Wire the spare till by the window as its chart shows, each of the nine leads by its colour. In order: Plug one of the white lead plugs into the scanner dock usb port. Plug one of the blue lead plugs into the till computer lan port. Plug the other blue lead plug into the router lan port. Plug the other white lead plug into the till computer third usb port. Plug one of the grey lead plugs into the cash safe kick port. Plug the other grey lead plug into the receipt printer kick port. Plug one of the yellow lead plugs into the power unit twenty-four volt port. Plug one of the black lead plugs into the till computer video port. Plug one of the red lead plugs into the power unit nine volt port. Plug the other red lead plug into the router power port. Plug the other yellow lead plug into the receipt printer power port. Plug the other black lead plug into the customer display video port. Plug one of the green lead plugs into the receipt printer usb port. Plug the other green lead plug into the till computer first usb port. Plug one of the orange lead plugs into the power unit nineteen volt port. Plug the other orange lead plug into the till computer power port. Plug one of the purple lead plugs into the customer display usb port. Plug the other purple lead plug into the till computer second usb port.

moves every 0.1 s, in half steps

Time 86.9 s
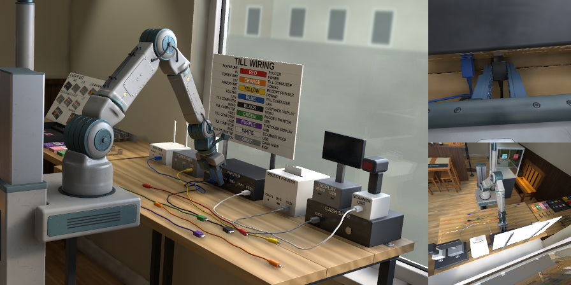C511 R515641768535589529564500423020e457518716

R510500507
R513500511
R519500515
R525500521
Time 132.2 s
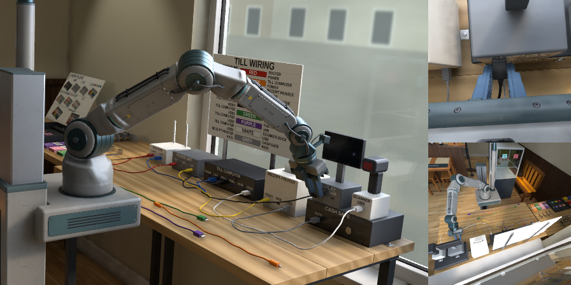C511 R588621680538587530563500423020e491531637

R496498496
R496498496500500502513
hold
R496498496500500500500
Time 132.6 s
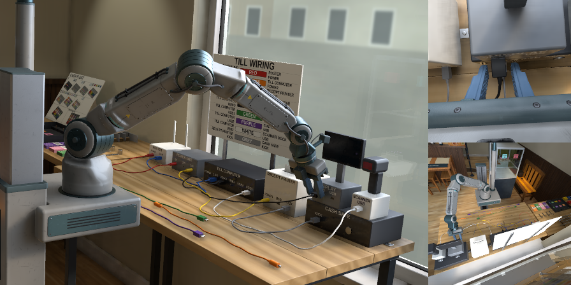C511 R587620679537588530563500423033e491531636

hold
R500498502
R496484500
R484470497500504500500
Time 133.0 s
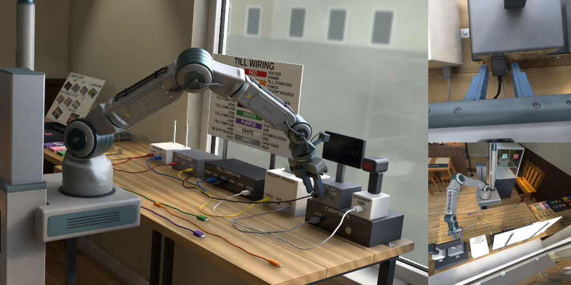C511 R587618679538588530563500422033e490530636

R448462497500520500500
R414466499500538502497
R396476502498548502500
R394490504498552502500
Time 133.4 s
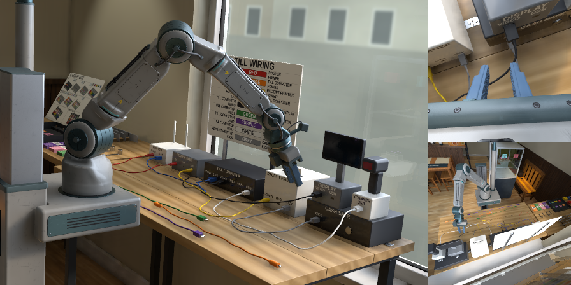C511 R568612679544588518538500408030e476513645

R398502504498552502500
R400512502498552502500e433450596
R406520501500548502500e445466587
R412524501500544502500e453478583
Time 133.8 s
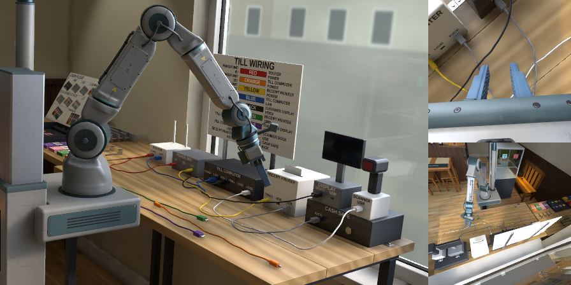C511 R547615679548588501501500400030e461501665

R416526503498544504500e456488579
R416526505498544502500e458492575
R414526503500544502500e460496568
R408526501500548502500e458498569
